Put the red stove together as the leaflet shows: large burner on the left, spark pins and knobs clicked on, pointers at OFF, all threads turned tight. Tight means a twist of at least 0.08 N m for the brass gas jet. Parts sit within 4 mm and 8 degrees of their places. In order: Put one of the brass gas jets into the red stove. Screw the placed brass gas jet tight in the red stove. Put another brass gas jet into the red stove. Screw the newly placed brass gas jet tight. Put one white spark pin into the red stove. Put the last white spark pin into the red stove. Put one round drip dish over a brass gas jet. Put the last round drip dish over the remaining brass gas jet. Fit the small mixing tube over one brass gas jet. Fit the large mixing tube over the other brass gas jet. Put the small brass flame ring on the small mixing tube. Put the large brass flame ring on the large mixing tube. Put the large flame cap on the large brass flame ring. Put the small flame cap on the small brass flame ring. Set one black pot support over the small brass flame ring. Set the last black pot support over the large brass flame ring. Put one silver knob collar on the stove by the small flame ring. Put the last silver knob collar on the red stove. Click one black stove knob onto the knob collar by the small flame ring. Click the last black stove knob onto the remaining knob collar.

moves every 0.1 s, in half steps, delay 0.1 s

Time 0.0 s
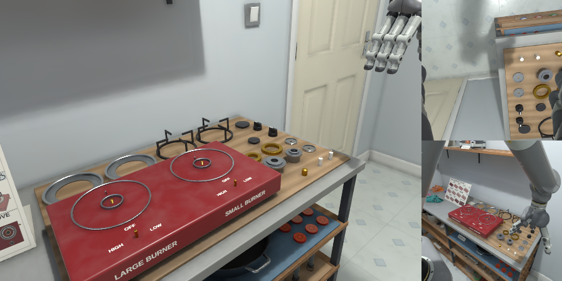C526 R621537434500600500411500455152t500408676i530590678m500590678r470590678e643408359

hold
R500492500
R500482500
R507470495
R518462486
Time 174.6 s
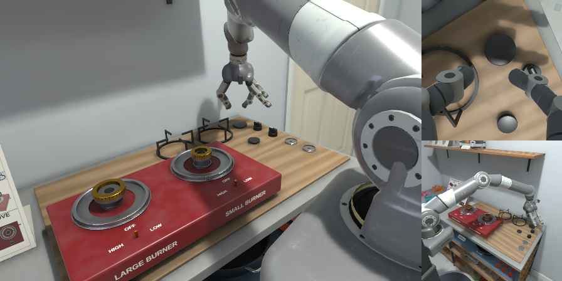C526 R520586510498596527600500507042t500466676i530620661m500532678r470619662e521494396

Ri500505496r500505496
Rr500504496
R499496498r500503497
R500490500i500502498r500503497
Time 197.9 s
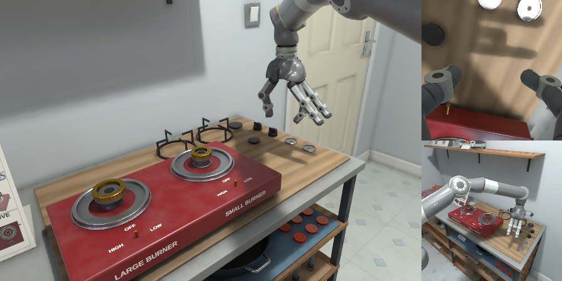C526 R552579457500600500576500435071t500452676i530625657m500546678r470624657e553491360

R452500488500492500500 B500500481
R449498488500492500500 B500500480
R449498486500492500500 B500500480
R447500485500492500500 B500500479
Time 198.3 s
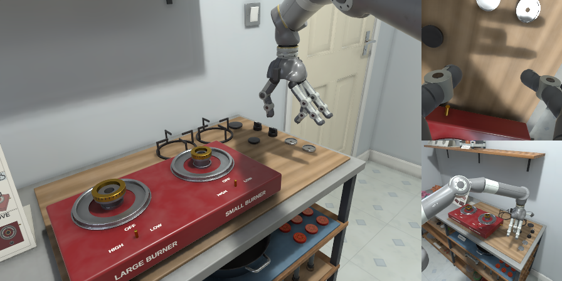C526 R553579458501600500576500435071t500452676i530625657m500546678r470624657e554490360

R447500486499492501500 B500500479
R445500486499492501500 B500500478
R444500485500492500500 B500500478
R442498485500490500500 B500500477
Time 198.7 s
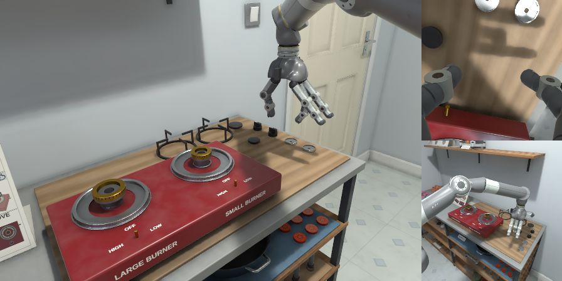C526 R553579458500600500575500434071t500452676i530625657m500546678r470624657e555490361

R440498484500490500500 B500500477
R440500485500492500500 B500500477
R440500484500492500500 B500500477
R439500485500490500500 B500500476
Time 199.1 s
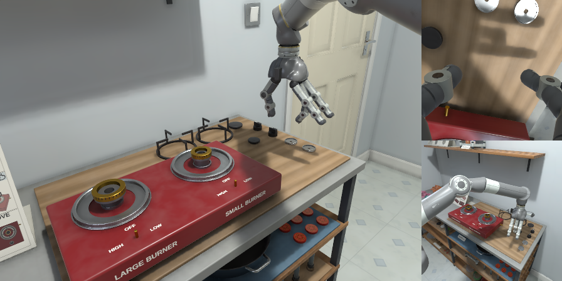C526 R553579458500600500575500434071t500452676i530625657m500546678r470624657e556490361

R437500485500490500500 B500500476
R438502484500490500500 B500500476
R436500481500490500500 B500500476
R436500482500490500500 B500500475
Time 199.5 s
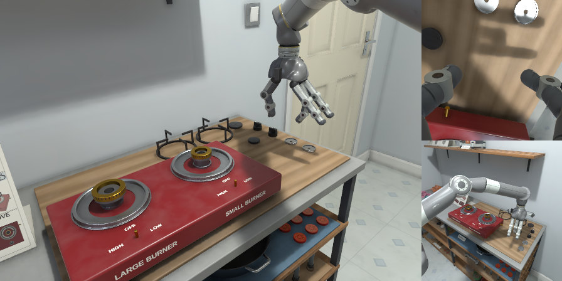C526 R554579458501600500576500435071t500452676i530625657m500546678r470624657e557489361

R436500484500490500500 B500500475
R436500483499490502500 B500500475
R434500483499490502500 B500500476
R433500482500490500500 B500500475
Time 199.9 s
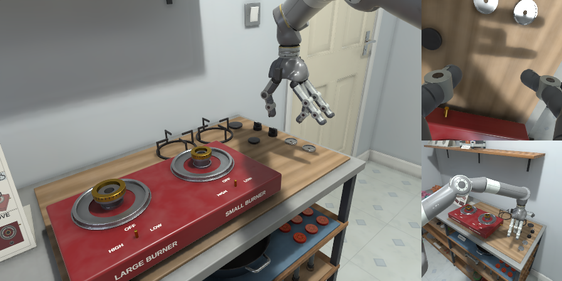C526 R554579458500600500576500435071t500452676i530625657m500546678r470624657e558489361

R433500483500490500500 B500500475
R436498484500492500500 B500500475
R434500482500492500500 B500500476
R433500481500490500500 B500500476
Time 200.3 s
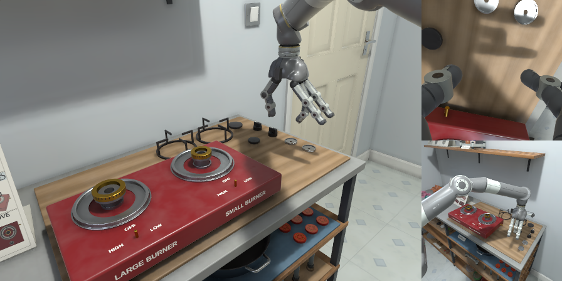C526 R554579458500600500575500434071t500452676i530625657m500546678r470624657e559489361

R433500482500490500500 B500500476
R437500483500490500500 B500500475
R438500483500490500500 B500500475
R437500484499490502500 B500500476
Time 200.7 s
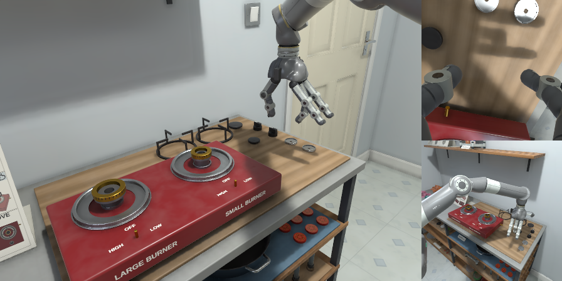C526 R554579458501600500575500434071t500452676i530625657m500546678r470624657e560488361

R433498484499490502500 B500500477
R436500484500490500500 B500500477
R436500483500490500500 B500500477
R440500484500490500500 B500500477
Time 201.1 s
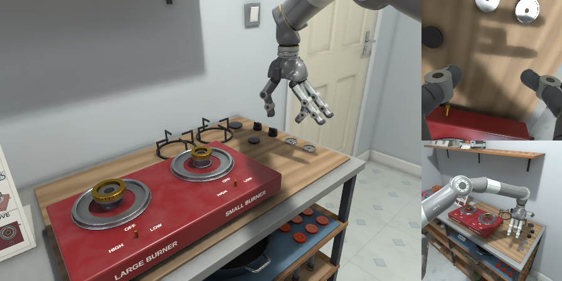C526 R553579458500600500576500435071t500452676i530625657m500546678r470624657e561489361

R440500483500492500500 B500500478
R440500484500492500500 B500500478
R440500485500490500500 B500500478
R442500484500490500500 B500500479
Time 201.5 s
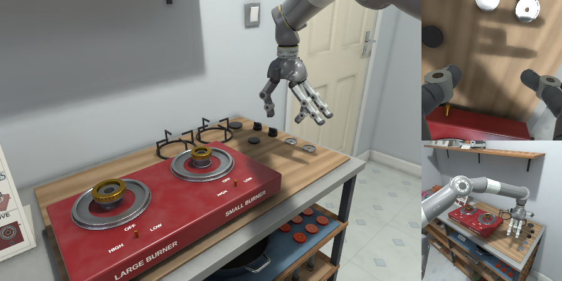C526 R553579457500600500576500435071t500452676i530625657m500546678r470624657e562489361

R444498484500492500500 B500500480
R444498485500492502500 B500500480
R446500486500492502500 B500500480
R447500487500492500500 B500500481
